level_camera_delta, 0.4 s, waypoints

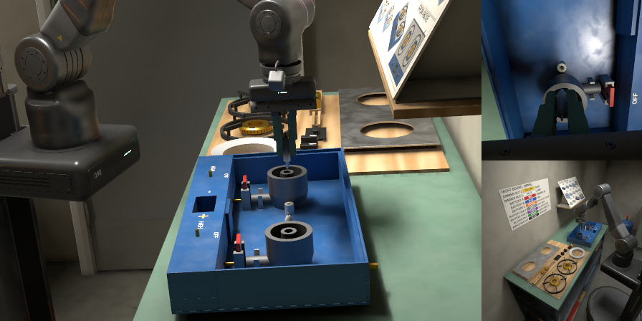R 41 459 1317, 0 100 1, -100 0 4, 11. Base. Camera 1416, -3 34 94, 100 8 0

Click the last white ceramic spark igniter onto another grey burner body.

R498551485499500500489 B500500500
